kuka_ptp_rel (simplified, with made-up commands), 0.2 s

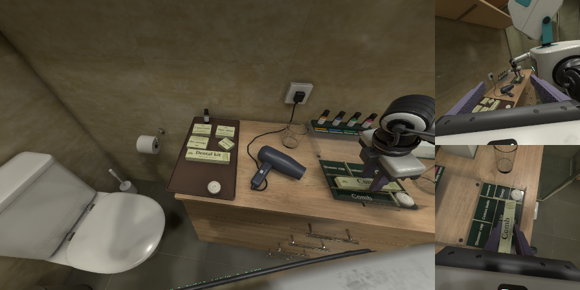R joints 97 93 -103 125 -110 103 134, 290 -514 79, -10 -39 -91, -97 24 1, 32. L joints 1 45 56 126 -35 92 -31, 249 255 383, 18 -98 -7, -98 -17 -9, 128. Torso joints 371. Base. Camera 148 -14 489, 66 -11 -74, -17 -99 0

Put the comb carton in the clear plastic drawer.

R: PTP_REL {A1 -0.55, A2 1.04, A3 -0.21, A4 -0.75, A5 -0.39, A6 -0.41, A7 0.62}
R: GRIP(29.9)
L: PTP_REL {A1 -0.01, A2 -0.02, A3 0.07, A4 0.02, A5 0.04, A6 0.02, A7 0.03}
